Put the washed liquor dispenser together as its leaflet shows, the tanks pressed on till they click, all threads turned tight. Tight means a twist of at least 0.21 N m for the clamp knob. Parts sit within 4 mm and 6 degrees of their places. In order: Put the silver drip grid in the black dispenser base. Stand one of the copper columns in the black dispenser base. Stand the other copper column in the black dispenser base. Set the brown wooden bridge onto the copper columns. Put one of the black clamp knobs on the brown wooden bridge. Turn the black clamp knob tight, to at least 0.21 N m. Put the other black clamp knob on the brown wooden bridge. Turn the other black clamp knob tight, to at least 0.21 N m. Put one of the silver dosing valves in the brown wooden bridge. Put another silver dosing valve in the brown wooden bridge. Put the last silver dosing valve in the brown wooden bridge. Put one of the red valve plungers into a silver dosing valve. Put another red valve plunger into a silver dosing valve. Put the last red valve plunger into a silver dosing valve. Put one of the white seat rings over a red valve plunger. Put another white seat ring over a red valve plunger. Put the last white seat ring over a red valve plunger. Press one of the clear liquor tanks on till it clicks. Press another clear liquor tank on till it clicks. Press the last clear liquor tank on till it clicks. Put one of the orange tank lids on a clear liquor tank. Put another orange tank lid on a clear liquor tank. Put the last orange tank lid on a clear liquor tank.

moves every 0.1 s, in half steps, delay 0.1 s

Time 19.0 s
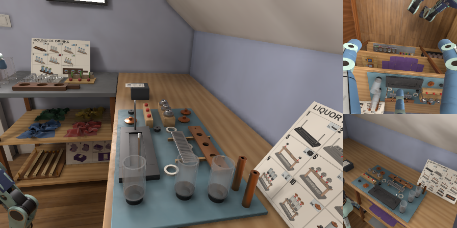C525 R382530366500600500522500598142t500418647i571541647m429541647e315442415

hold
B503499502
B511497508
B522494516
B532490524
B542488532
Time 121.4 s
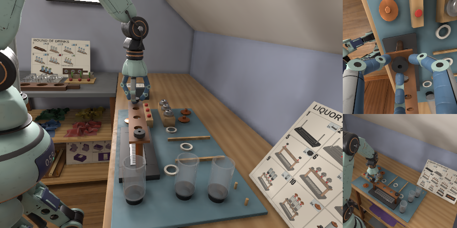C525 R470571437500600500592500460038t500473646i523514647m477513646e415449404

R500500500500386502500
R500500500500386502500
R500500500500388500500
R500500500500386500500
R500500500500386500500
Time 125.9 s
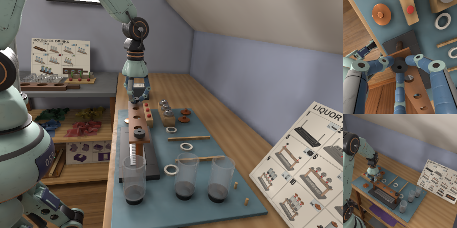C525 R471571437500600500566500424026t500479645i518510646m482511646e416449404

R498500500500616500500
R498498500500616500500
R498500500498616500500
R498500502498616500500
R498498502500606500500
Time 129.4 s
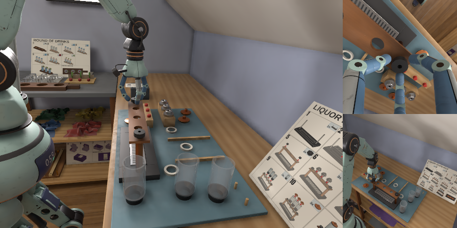C525 R471571437500600500453500588039t500473647i523514646m476514646e416449404

R500500500500388500500
R500500500500396500500
R500500500500434500500
R500500500500476500500
hold
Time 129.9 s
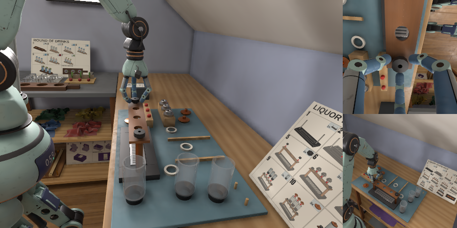C525 R471571437500600500403500526039t500473647i523514646m476514646e416449404

hold
R500500500500504500500t500506500i496497501m504498501
R500500500500506500500t500512500i490494501m509495501
R500500500500508500500i490494500m510495500
R500500500500510500500t500501500i494497500m505497500
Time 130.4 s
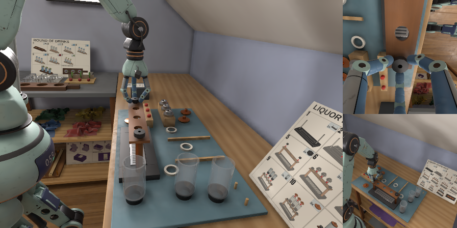C525 R471571437500600500404500528028t500479647i519511648m480511647e416449404

R498500500500516500500t500507497i491495496m507496497
R498502500500528500500t500517492i479488488m518489489
R500502500500558500500t500526486i470483479m528484480
R500500500500588500500t500529483i466481474m532482476
R498500500500602500500m531483477
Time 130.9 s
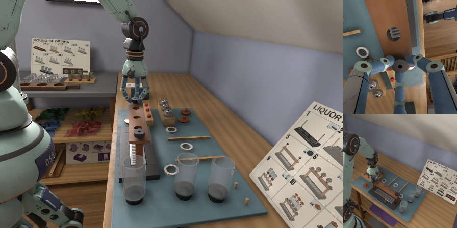C525 R471571437500600500419500559024t500480647i518510647m483509646e416449404

R498498500500606500500m531483478
R498498500500606500500
R498498500500604500500
R498498500500604500500
R498498502500606500500
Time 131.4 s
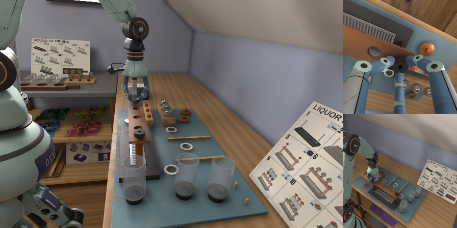C525 R471571437500600500504500600023t500481647i517511647m482509646e416449404

R500498502500606500500
R500498502500606500500i468479475m532484477
R500498502500604500500
R500498502500604500500
R500498502500604498500
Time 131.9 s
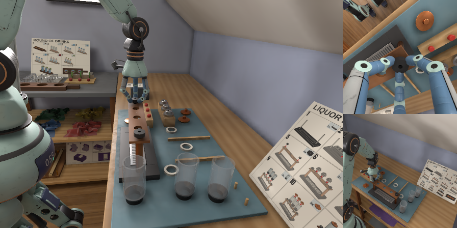C525 R470571437499600500586501552023t500481647i517510647m483509646e416449404

R500498502500604498500
R500498502500604500500
R502498502500602500500
R502498502500596500500
R500498502500586498500i468479475m532485478
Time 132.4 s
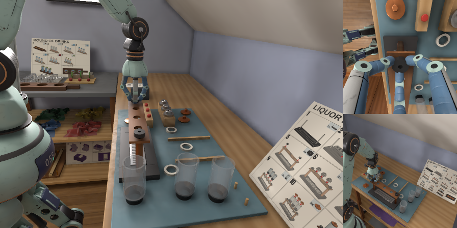C525 R470571437499600500591500459023t500481647i518510647m483509646e416449404

R502498502500574498500
R502498500500564500500
R502498500500554500500
R502498500500542500500
R502498500500524500500
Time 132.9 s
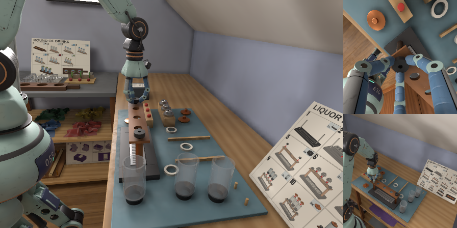C525 R470571437500600500550500414023t500481647i518509647m484510646e416449404

hold
hold
R504498500500526500500m530483478
R506498499500554500500
R506498499500564500500
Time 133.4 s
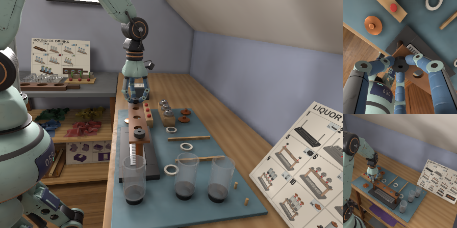C525 R470571437500600500532500405023t500481647i519509647m484510646e416449404

R506498499500562500500i466481474
R504498500500538500500
R504498500500514498500m529482478
hold
R506498499500500500500
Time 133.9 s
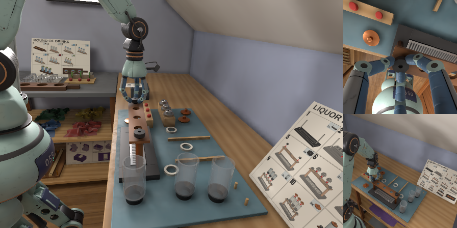C525 R470571437500600500496500400023t500481647i519509647m484511646e416449404

hold
hold
R506498497500526500500
R506498497500554500500t501527484i465482474m528481478
R506498497500566500500
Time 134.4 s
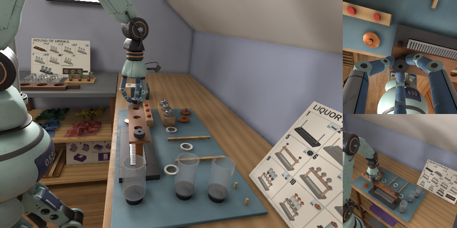C525 R470571437500600500484500401023t500481647i519509647m484511646e416449404

R506498497500562500500
R506498497500538500500
R504498498498514500500t501527484i464483474m527480479
hold
Rt501527484i463485474m526478479
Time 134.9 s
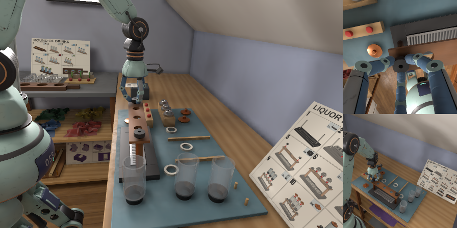C525 R470571438500600500450500413024t500481647i520508647m485512646e416449405

R504498496500506500500
R504498496500536500500
R504498496500562500500
R502498496500548500500t501527485i464487475m527475478
Rt501526485i464491476m526472477
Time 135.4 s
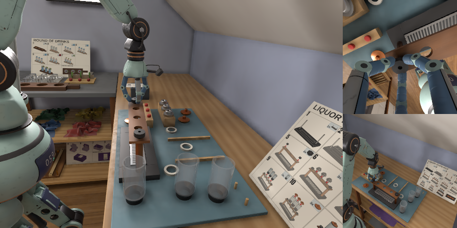C525 R471572437500600500428500430022t500482646i518504646m485515646e416449404

Rt501526485i464493476m524470477
hold
Rt501520490i471492483m522476483
R500498498500498500500t500507497i490498496m507492496
R500498498500492500500t500499500i501501500m499501500
R500498500500478498500t500497500i503502500m497502500
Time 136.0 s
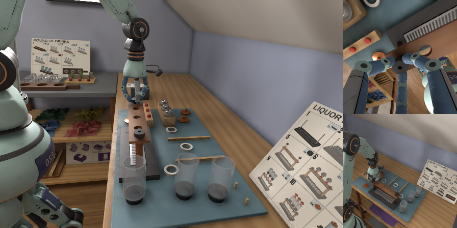C525 R471571437500600500427500432023t500481646i518503646m485516646e416449404

R500498500500458498500t500496500i504503500m496502500
R500498500500428500500t500492500i506507500m493500500
R500500500500402500500i504508500m493499500
R500502500500392500500t500496500m496497500
R498500500500388500500i500504500
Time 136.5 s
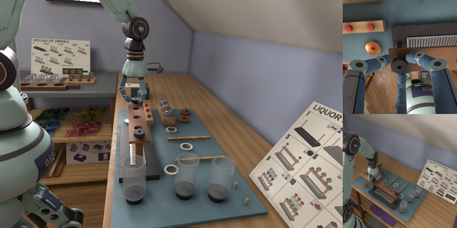C525 R471571437500600500471500404038t500473647i524510646m478517647e416449404

R498500500500388500500m500498500
R500500500500390500500
R500500500500390500500
R500500500500388500500
R500500500500388500500
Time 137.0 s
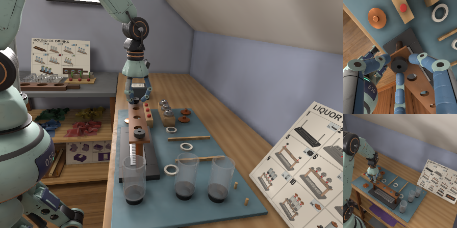C525 R471571437500600500569500427039t500472647i524513646m476514647e416449404

R500500500500388500500
R500500500500388500500
R500500500500390500500
R500500500500390500500
R500500500500394500500
